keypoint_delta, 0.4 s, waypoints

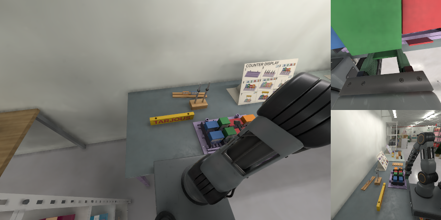R 373 636 235, -1 100 7, 99 0 17, 50. Base. Camera 709, 0 79 61, 100 0 0

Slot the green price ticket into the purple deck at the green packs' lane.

R500504500504500501496500499 B500500500
